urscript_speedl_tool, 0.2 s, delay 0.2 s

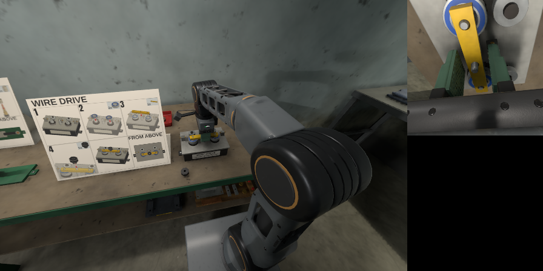R 3 387 412, -1 100 0, -19 0 98, 32. Base. Camera 483, 0 69 73, 100 0 0

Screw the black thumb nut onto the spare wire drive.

speedl(in_tool([0.019, -0.016, -0.098, 0.00, 0.00, 0.00]), a=5)
rq_move(167)
set_base([0.000, 0.000, 0.00])
